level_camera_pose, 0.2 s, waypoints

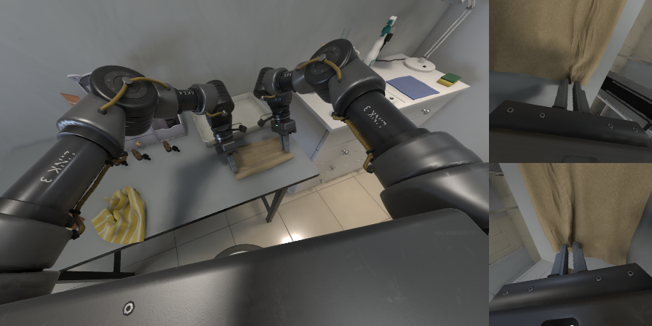R 175 537 446, 22 85 -48, -36 53 77, 10. L -44 540 347, 22 84 -49, 36 -54 -77, 10. Base. Head -11 55. Camera 561, 0 82 57, 100 0 0
R544634362522585452464553577010 L489635337522584451536446423010 B500500500 E500500

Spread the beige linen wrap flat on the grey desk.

R543631362520589459462546580007 L489631337519589458537454419007
